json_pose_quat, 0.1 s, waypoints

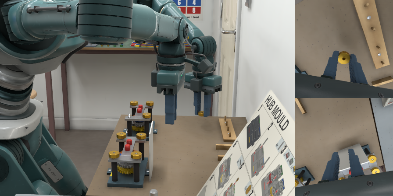R 370 -224 151, 0 0 -100, -29 -96 0, 21. L 507 81 61, 1 0 -100, 70 -72 1, 23. Base. Camera 248 -1188 485, 6 96 -28, 100 -7 -1
{"right": {"position": [0.370, -0.224, 0.151], "rotation": [0.001, 0.989, -0.149, 0.001], "gripper": 0.021}, "left": {"position": [0.507, 0.081, 0.061], "rotation": [0.002, 0.926, 0.376, 0.003], "gripper": 0.023}, "base": [0.000, 0.000, 0.000]}

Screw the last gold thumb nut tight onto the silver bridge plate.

{"right": {"position": [0.370, -0.224, 0.150]}, "left": {"position": [0.406, 0.054, 0.092], "rotation": [0.000, 0.762, 0.648, 0.000], "gripper": 0.000}}
